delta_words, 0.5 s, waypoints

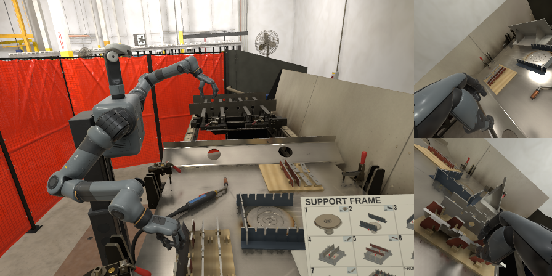R -144 591 606, 14 99 0, 99 -14 -1, 14, tips 16 32 123, 25 62 125, 6 62 125, -13 41 66. L -4 227 1389, 0 100 -1, -98 0 22, 45, tips 17 -16 123, 26 -78 125, 6 -77 125, -15 -78 121. Base. Camera 714, -2 34 94, 100 5 0

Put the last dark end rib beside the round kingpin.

R right 13 down 38 tipaway 0 open 1t500500500i500500500m500500500r500500500 L right 1t500500500i500499500m500500500r500500500 B500500500
